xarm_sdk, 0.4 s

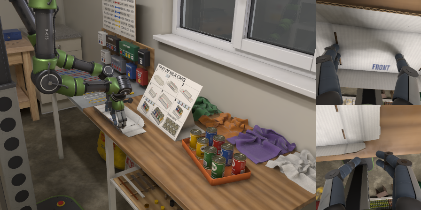R 364 -204 868, 0 -5 -100, -9 -99 5, 36, tips 0 -27 145, 12 26 147, -12 26 147. L 474 2 816, 2 1 -100, -10 -100 -1, 126, tips 0 74 145, 12 -74 147, -12 -75 147. Base. Camera -440 -1438 1638, 59 69 -41, 76 -65 1
right.set_servo_cartesian([363.8, -204.4, 867.9, 177.4, -0.1, -5.4])
right.set_gripper_position(241)
right.move_thumb(0.0, -27.3, 145.3)
right.move_index(11.5, 25.6, 146.7)
right.move_middle(-11.5, 25.6, 146.7)
left.set_servo_cartesian([474.4, 2.3, 815.8, -179.6, -1.0, -5.5])
left.set_gripper_position(850)
left.move_thumb(0.0, 74.5, 145.5)
left.move_index(11.5, -73.9, 146.7)
left.move_middle(-11.5, -74.8, 146.7)
base.move(0.0, 0.0, 0.0)

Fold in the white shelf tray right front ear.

right.set_servo_cartesian([361.9, -210.0, 865.0, 177.4, -0.2, -6.2])
right.set_gripper_position(242)
right.move_thumb(0.0, -27.6, 145.2)
right.move_index(11.5, 25.9, 146.8)
right.move_middle(-11.5, 25.9, 146.8)
left.set_servo_cartesian([463.8, 8.1, 795.4, -177.4, 0.2, -5.8])
left.set_gripper_position(790)
left.move_thumb(0.0, 53.3, 151.5)
left.move_index(11.5, -65.3, 149.6)
left.move_middle(-11.5, -56.8, 151.7)
base.move(0.1, 0.2, 0.0)
